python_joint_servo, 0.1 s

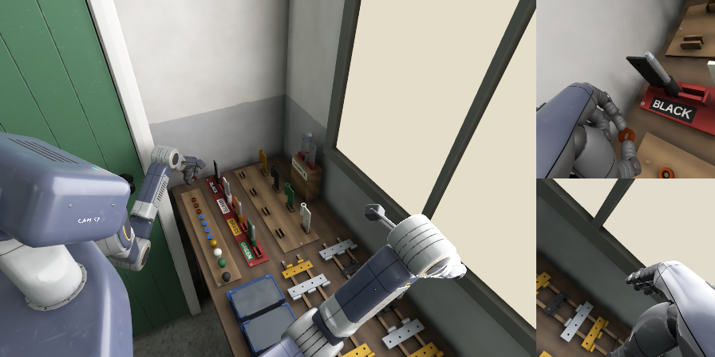R joints -10 68 15 87 -15 -115 -11, 582 -198 1170, 0 0 -100, 100 0 0, 96, tips 15 -12 123, 21 106 124, 4 106 125, -13 107 122, -28 104 102. L joints 74 33 -29 89 14 -77 4, 409 601 931, 4 4 -100, -70 -72 -5, 5, tips 18 -32 106, 18 -60 108, 6 -44 65, -10 -42 57, -22 -41 52. Torso joints 620. Base. Camera 134 -327 1749, 42 63 -66, 83 -55 0
right.servo_j([-0.174, 1.182, 0.254, 1.511, -0.258, -2.003, -0.195])
right.gripper.move(0.096)
right.move_thumb(0.015, -0.012, 0.123)
right.move_index(0.021, 0.106, 0.124)
right.move_middle(0.004, 0.106, 0.125)
right.move_ring(-0.013, 0.107, 0.122)
right.move_little(-0.028, 0.104, 0.102)
left.servo_j([1.290, 0.575, -0.501, 1.549, 0.246, -1.349, 0.072])
left.gripper.move(0.005)
left.move_thumb(0.018, -0.032, 0.106)
left.move_index(0.018, -0.060, 0.108)
left.move_middle(0.006, -0.044, 0.065)
left.move_ring(-0.010, -0.042, 0.057)
left.move_little(-0.022, -0.041, 0.052)
torso.move(0.620)
base.move(0.000, 0.000, 0.000)

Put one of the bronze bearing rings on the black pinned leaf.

left.servo_j([1.259, 0.689, -0.489, 1.503, 0.384, -1.407, -0.040])
left.gripper.move(0.000)
left.move_thumb(0.018, -0.034, 0.104)
left.move_index(0.019, -0.056, 0.106)
left.move_middle(0.006, -0.045, 0.065)
left.move_little(-0.021, -0.041, 0.052)
